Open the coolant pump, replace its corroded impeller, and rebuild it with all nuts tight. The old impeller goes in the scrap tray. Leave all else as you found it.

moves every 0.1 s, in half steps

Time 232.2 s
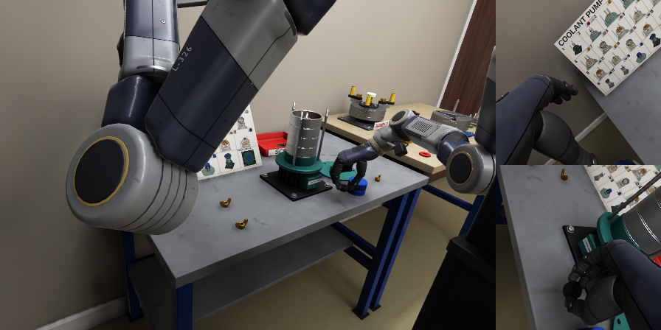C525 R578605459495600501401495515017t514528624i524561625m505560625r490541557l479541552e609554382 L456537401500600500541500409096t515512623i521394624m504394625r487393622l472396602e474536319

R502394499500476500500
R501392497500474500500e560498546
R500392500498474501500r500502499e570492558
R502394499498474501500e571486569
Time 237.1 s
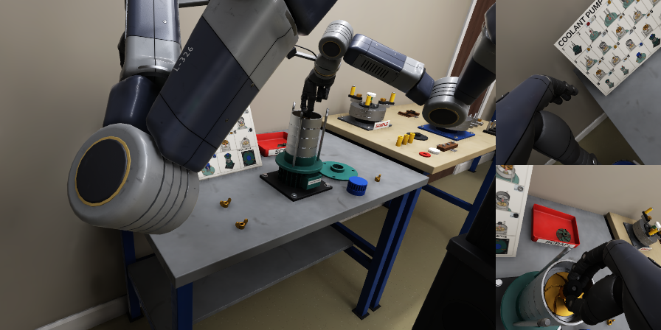C525 R546560480499600501514499599017t514530624i525561625m506561625r490543556l478542551e615535437 L456536401500600500541500409096t515512623i521394624m504394625r487393622l472396602e474536319

R497500495500558500500t507526490i496483494m500487495
R497500495497536499500t507523491i496485494m500489495
R497500495498530501500t507521493i496486495m500490496
R496500497498528501500t506518494i496487495m500492496
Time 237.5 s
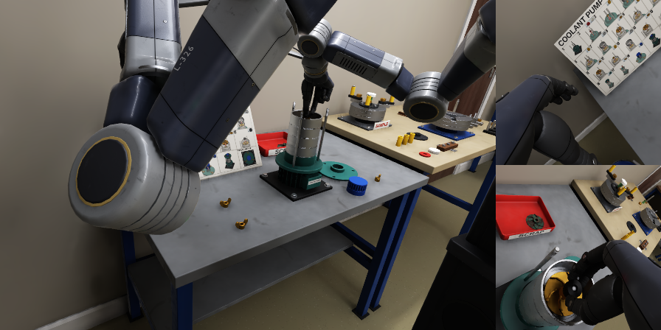C525 R546560480500600501547499588017t515530624i525562625m506561625r490543556l478542551e605534438 L456536401500600500541500409096t515512623i521394624m504394625r487393622l472396602e474536319

R489498497499526503500m500491497e487454545
R494500496498528501500m500492497e505412579
R499502498498528501500t504512497i498490497m500493498e501416567
R499502498498520501500t501502499i500497499m500498499e495452534
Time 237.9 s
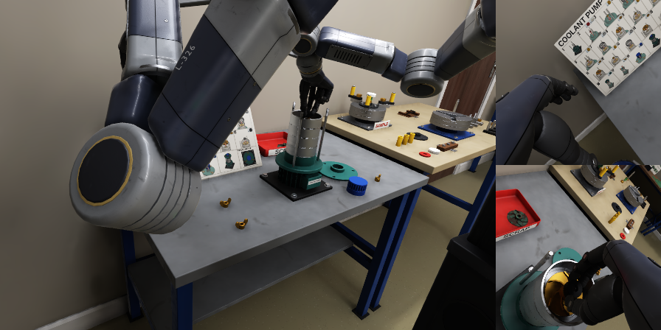C525 R546560480500600501565499576018t515529624i523562625m506562625r490543556l478542551e604521450 L457536401500600500541500409096t515512623i521394624m504394625r487393622l472396602e474536319

Rt500499500i500501500m500501500
R499500498498504501500t500498500i500503500m500503500e496490506
R499500498500490500500t501497500i500503500m500503500e506488508
R499500498500448500500t501496500i500505500m500504500r500499501l500500501e546488510
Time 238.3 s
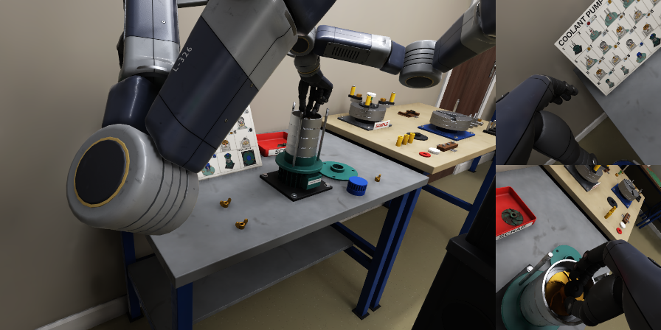C525 R545560480500600501565499576024t515527624i524566625m506566625r490543556l478542551e605517452 L456537401500600500541500409096t515512623i521394624m504394625r487393622l472396602e474536319

R501498497500408500500t500498500m500504500r500498504
R504498495500392500500i500502500r500499503l501498505e607480503
R506498495500390500500r500499506l500499503
R505500497500392500500l501497504e610468491
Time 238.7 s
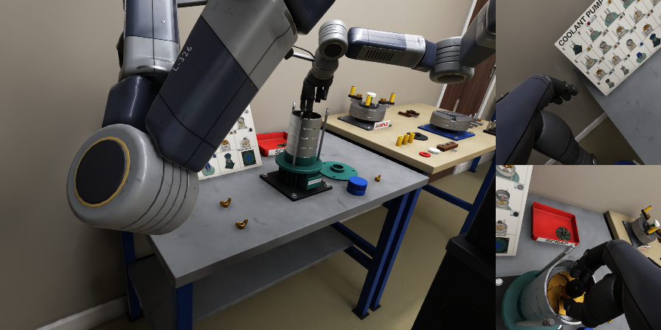C525 R545560480501600500506500600030t515525624i524569626m506569625r490542559l478540554e625514453 L456536401500600500541500409096t515512623i521394624m504394625r487393622l472396602e474536319

R504500498498394501500m500499500l501498503
R502498499498398501500r500500502e581446492
R502498499499406503500t500500501r500500502e560426503
R503498501499418503500r500500502l500501501
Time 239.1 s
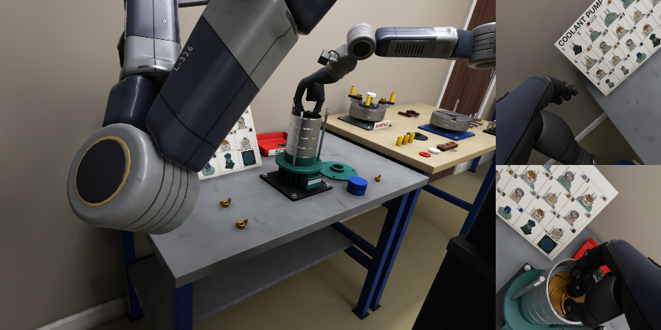C525 R546560479501600500427501568029t515525624i524569626m506569625r490541564l479538558e643502452 L456537401500600500541500409096t515512623i521394624m504394625r487393622l472396602e474537319

R504496503501428502500
R502496504501434502500l500501501
R502498504499434503500r500499501
R501498502498432501500
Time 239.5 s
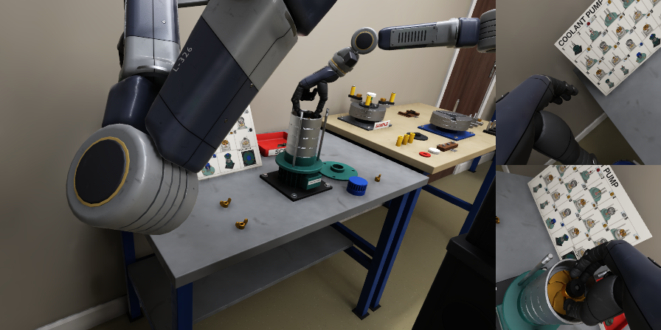C525 R546560480500600500403500523029t515525625i524569626m506569625r490541566l479539559e645495453 L456536401500600500541500409096t515512623i521394624m504394625r487393622l472396602e474537319

R500498500500432500500
R499498498501424502500e457550504
R499500498500408500500
R501502497500396500500
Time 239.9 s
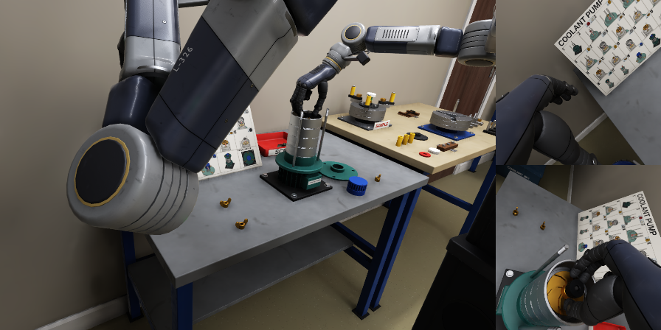C525 R546560480500600500407500464029t515525625i524569626m506569625r490540566l479539559e635503454 L456536401500600500541500409096t515512623i521394624m504394625r487393622l472396602e474537319

R500498500502390499500
R499498498502388499500e379470531
R498498496502390499500e373456525
R498498496502408499500
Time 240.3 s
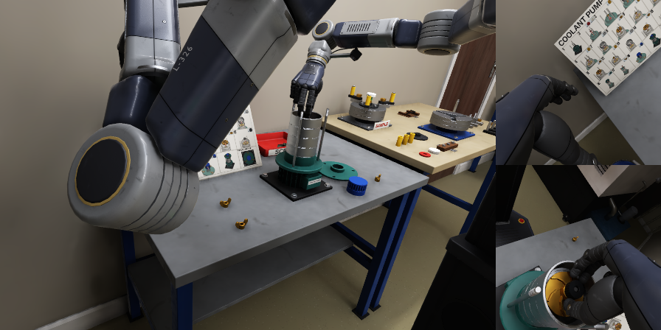C525 R546561480499600500464500407029t515525625i524569626m506569625r490540566l479539559e611498460 L456537401500600500541500409096t515512623i521394624m504394625r487393622l472396602e474536319

R501496497502450499500
hold
hold
Rt500501499
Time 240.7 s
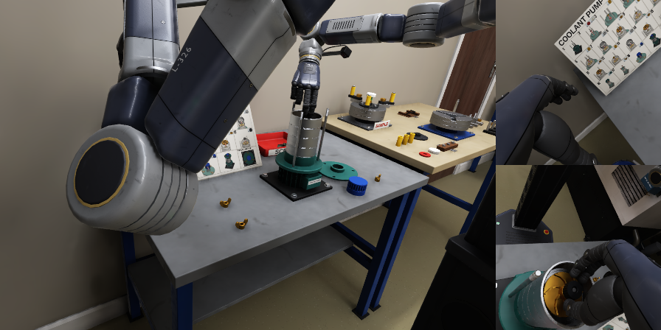C525 R545560480499600500485500401030t515524625i524569626m506569625r490540566l479539559e604496461 L456537401500600500541500409096t515512623i521394624m504394625r487393622l472396602e474537319

hold
Rt500504500i500497500m500497500
R502500499t500505500i500494500m500495500
R503500501t500499500m500495500
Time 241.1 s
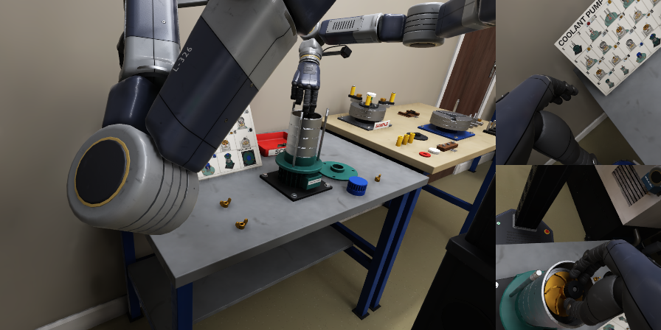C525 R545560480500600501485500401025t515526625i524566626m506566626r490540566l479539559e604496461 L456537401500600500541500409096t515512623i521394624m504394625r487393622l472396602e474537319

R504500498500502500500t500502499i500499499m500499499
R504498498500508500500t501512497i499496498m500496498r500501498l500500499
R504500500500540500500t502526492i498489496m500490495r500500497l500500497
R504500500500580500500t504534487i498484495m499485494r500500497l501500497e586516496
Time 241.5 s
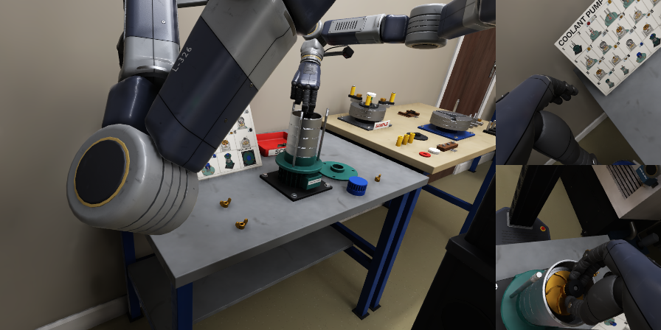C525 R546560480500600501472501404019t514529624i524563624m506563624r490540565l478539558e608498461 L456537401500600500541500409096t515512623i521394624m504394625r487393622l472396602e474537319

R504498498500602500500t504531487m499486494r500500497
R505498497501608502500r500500497l501501498e613524475
R503498496499608503500t506530487r500500497l500500498
R503498496499604503500m500485493r500500497l500500498e592504468
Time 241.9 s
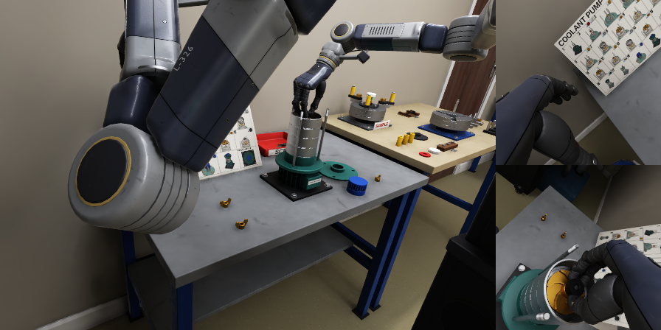C525 R546560481501600500412501453016t512531623i525563625m505563624r490540561l479540555e632502456 L456536401500600500541500409096t515512623i521394624m504394625r487393622l472396602e474536319

R503498496501594502500i496484494r500500497l500500498
R503500496501580502500
R502500495500574500500t507529488r500501498l500501498
R502500495500570500500e518484495
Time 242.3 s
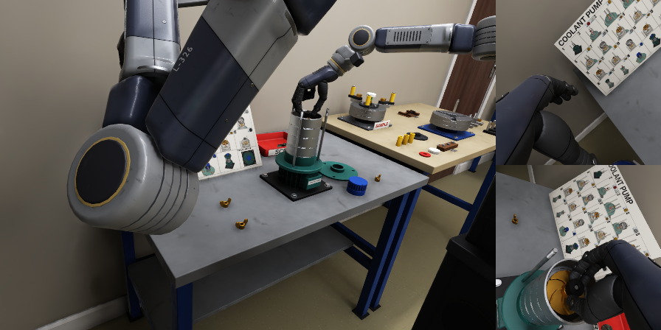C525 R546560480500600500401500515016t513531623i524563625m505563624r490540558l479540552e644499452 L456537401500600500541500409096t515512623i521394624m504394625r487393622l472396602e474537319

R502500495500568500500
R502500495500568500500t507529488r499501499l500501499
R500500496502572499500
R500500496501582497500
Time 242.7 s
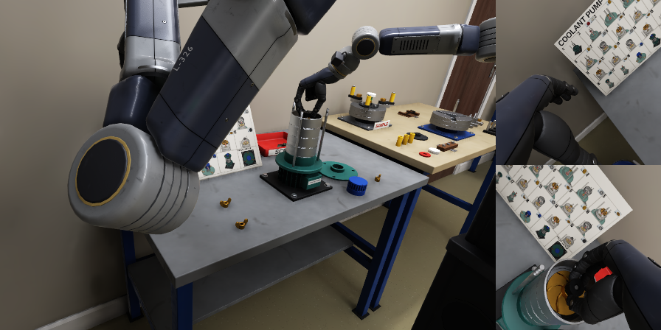C525 R546561480499600500422500563017t513531624i524563625m505563624r490541557l478541551e645501451 L456537401500600500541500409096t515512623i521394624m504394625r487393622l472396602e474537319

R500498496500590500500t507529488r500502499
R498500496500598500500e424550510
R498500496501606497500
R498498496501608497500e386534514
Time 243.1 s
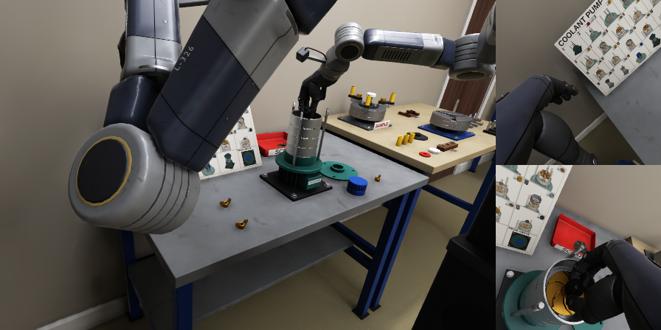C525 R546560480499600500485500599017t514531624i524563625m505562624r490543556l478542551e630512452 L456536401500600500541500409096t515512623i521394624m504394625r487393622l472396602e474536319

R499498498501608497500
R500498500501608497500e386520500
R500498500501600497500t504521492i498488496m500490496
R500498500501562497500t501506498i499496499m500497499
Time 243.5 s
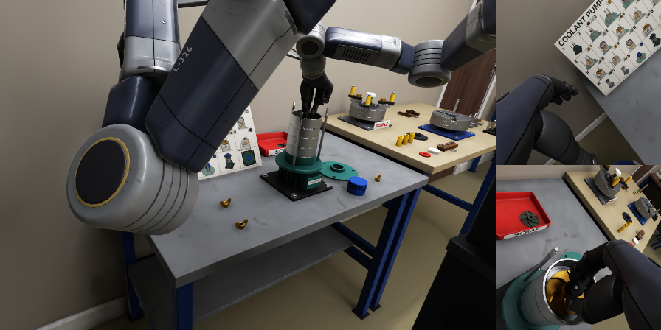C525 R546560480499600500560500580017t514531624i524563625m505562624r490543556l478542551e607518452 L456537401500600500541500409096t515512623i521394624m504394625r487393622l472396602e474537319

R502498499499524498500t500499500i500501500m500501500
R502498499500508500500t501498500i500502500m500502500
R502500499500492500500t501498500i500504500m500503500
R501500497499450498500t501497500i500504500m500503500e541488510
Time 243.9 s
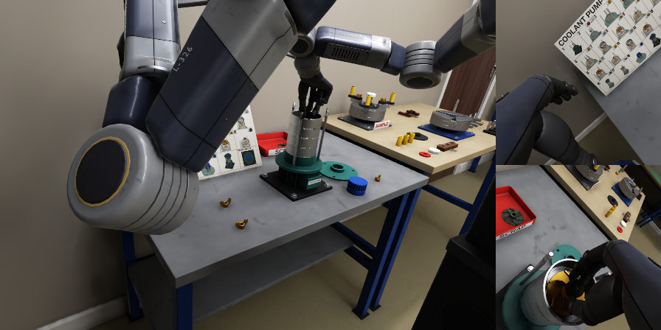C525 R545560480499600500566500575023t514528624i524566625m505565625r490543556l478542551e605518452 L456537401500600500541500409096t515512623i521394624m504394625r487393622l472396602e474537319

R503498496501410497500i500502500m500503500
R505498497502394499500e604478505
R505498497500392500500t500498500r500499501l500500501
R505500497500390500500m501500500r500498504l500499504e610468491
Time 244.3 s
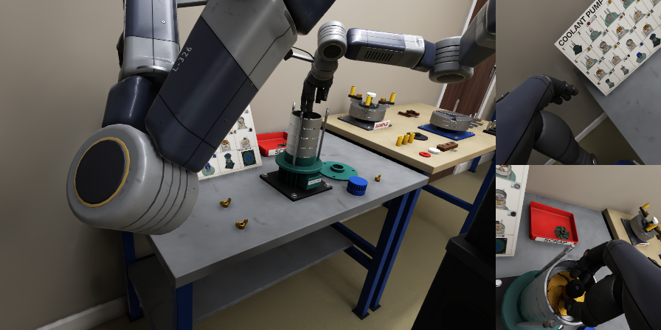C525 R545560480500600500498500600028t514525624i524568625m505568625r490543556l478542551e625514453 L456537401500600500541500409096t515512623i521394624m504394625r487393622l472396602e474536319

R504500498500392500500t501499500m501500500r500499503l500499503
R504498498498398501500i500501500r500499506l501498505e583446491
R502498499498404501500l500500503e560424503
R503498501501416502500r500500503l500500503
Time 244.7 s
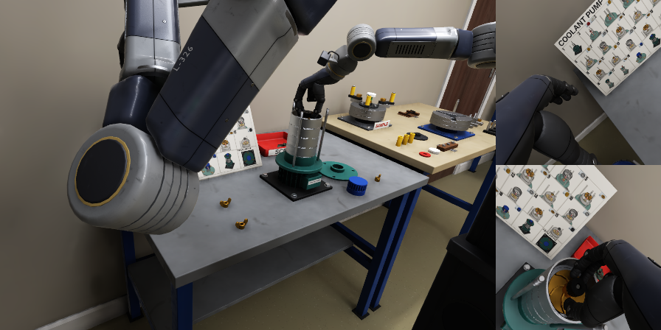C525 R546561479501600500428501569029t515525624i524569625m506568625r490541563l478540556e643501452 L456536401500600500541500409096t515512623i521394624m504394625r487393622l472396602e474536319

R503498501499430503500m501500500r500500502
R501498502498436501500
R501496502500436500500l501500501
R501496502501434502500r500499501
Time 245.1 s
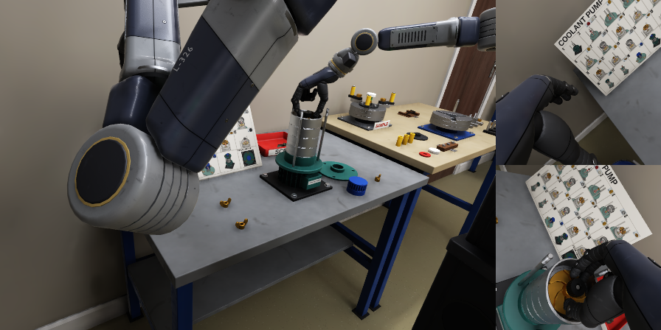C525 R546561480501600500403501525029t515525624i524569625m507569625r490541564l478540558e645494453 L456537401500600500541500409096t515512623i521394624m504394625r487393622l472396602e474537319

R500498500501432502500
R500498500500426500500r500500501l500499501e461552502
R500500500500410500500r500500501
R501502497500396500500
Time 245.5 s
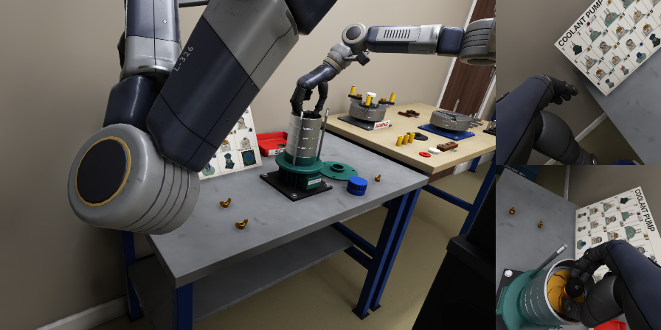C525 R546560480500600500403500477029t515525624i524569625m507569625r490540565l479539559e636503454 L456536401500600500541500409096t515512623i521394624m504394625r487393622l472396602e474536319

R499498498500392500500
R499498498502390499500
R499498498502388499500e373460525
R500498496501400497500
